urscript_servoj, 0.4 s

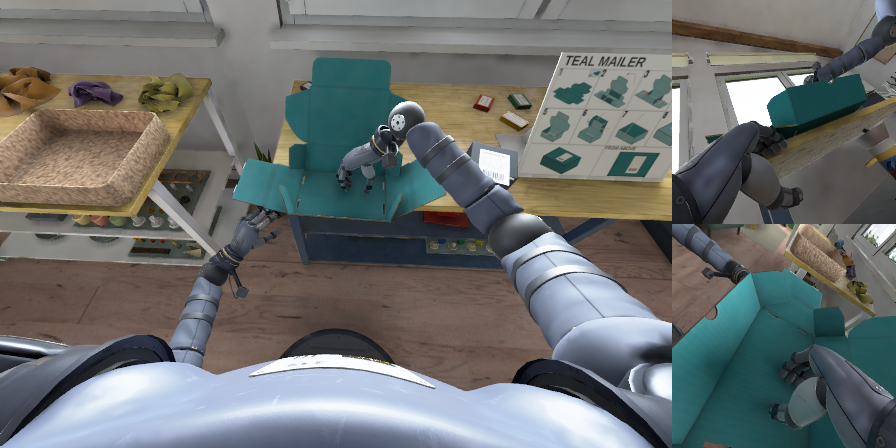R joints 53 17 -50 77 70 -81 -34, 554 -30 770, -10 -9 -99, 20 97 -11, 37, tips 15 21 124, 21 73 125, 4 72 124, -13 73 121, -27 75 109. L joints -9 12 7 79 137 -63 -123, 472 190 697, 70 -64 -31, -22 21 -95, 62, tips 15 -8 125, 21 -85 125, 4 -85 126, -12 -86 122, -27 -85 110. Torso joints 592. Base. Head 3 59. Camera 114 4 1289, 52 3 -85, 5 -100 0
servoj([0.9235, 0.3044, -0.8727, 1.3468, 1.2198, -1.4126, -0.5968]) # right
rq_move(157) # right
set_thumb([0.015, 0.021, 0.124]) # right
set_index([0.021, 0.073, 0.125]) # right
set_middle([0.004, 0.072, 0.124]) # right
set_ring([-0.013, 0.073, 0.121]) # right
set_little([-0.027, 0.075, 0.109]) # right
servoj([-0.1539, 0.2147, 0.1152, 1.3763, 2.3966, -1.0995, -2.1477]) # left
rq_move(91) # left
set_thumb([0.015, -0.008, 0.125]) # left
set_index([0.021, -0.085, 0.125]) # left
set_middle([0.004, -0.085, 0.126]) # left
set_ring([-0.012, -0.086, 0.122]) # left
set_little([-0.027, -0.085, 0.110]) # left
set_torso([0.592])
set_base([0.000, 0.000, 0.0000])
set_head([0.0540, 1.0230])

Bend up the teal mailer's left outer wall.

servoj([0.9174, 0.2916, -0.8912, 1.3000, 1.2119, -1.4171, -0.6089]) # right
rq_move(127) # right
set_index([0.021, 0.078, 0.126]) # right
set_middle([0.003, 0.090, 0.130]) # right
servoj([-0.1544, 0.3733, 0.0266, 1.5993, 2.3377, -0.9373, -1.9010]) # left
rq_move(89) # left
set_thumb([0.015, -0.009, 0.125]) # left
set_middle([0.004, -0.086, 0.126]) # left
set_little([-0.028, -0.089, 0.109]) # left
set_torso([0.591])
